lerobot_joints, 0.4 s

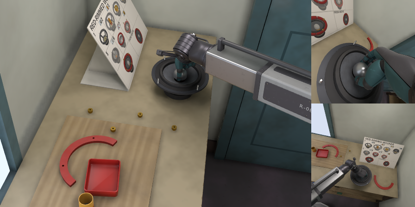R joints 20 82 158 -34 -65 68, 676 -324 93, -1 0 -100, 20 -98 -1, 42, tips 16 18 122, 24 75 123, 6 76 123, -8 28 68, -17 30 59. Torso joints 703. Base. Camera 383 819 1059, 23 -68 -70, -92 -37 7
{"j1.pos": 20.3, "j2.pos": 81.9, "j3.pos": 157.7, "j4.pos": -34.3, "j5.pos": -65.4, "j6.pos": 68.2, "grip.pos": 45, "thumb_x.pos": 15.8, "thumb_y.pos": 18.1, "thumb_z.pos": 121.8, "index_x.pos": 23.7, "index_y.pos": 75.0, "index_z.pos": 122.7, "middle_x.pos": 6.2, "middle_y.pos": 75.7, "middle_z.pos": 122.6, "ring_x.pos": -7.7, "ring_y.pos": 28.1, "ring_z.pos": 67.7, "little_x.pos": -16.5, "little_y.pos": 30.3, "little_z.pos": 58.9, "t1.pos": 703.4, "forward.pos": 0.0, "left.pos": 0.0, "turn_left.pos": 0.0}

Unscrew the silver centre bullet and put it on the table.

{"j1.pos": 28.5, "j2.pos": 81.5, "j3.pos": 122.4, "j4.pos": -0.1, "j5.pos": -45.3, "j6.pos": -0.2, "grip.pos": 29, "thumb_x.pos": 17.8, "thumb_y.pos": 47.3, "thumb_z.pos": 112.6, "index_x.pos": 21.9, "index_y.pos": 58.9, "index_z.pos": 119.8, "middle_x.pos": 5.6, "middle_y.pos": 59.8, "middle_z.pos": 118.4, "ring_x.pos": -7.7, "ring_y.pos": 28.0, "ring_z.pos": 64.4, "little_x.pos": -16.3, "little_y.pos": 30.3, "little_z.pos": 58.2, "t1.pos": 703.4, "forward.pos": 0.1, "left.pos": 0.0, "turn_left.pos": 0.0}
